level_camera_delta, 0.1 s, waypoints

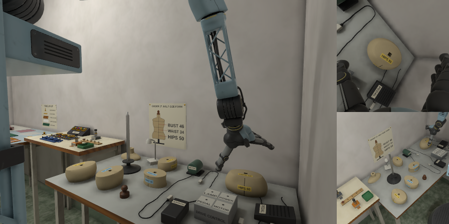R 328 249 769, 37 82 44, 89 -45 8, 152, tips 0 -119 156, 30 119 160, 0 119 160, -30 119 160. Camera 415, 0 6 100, 100 0 0

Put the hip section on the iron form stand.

R509507505513516509500t500500501i500500500m500500500r500500500
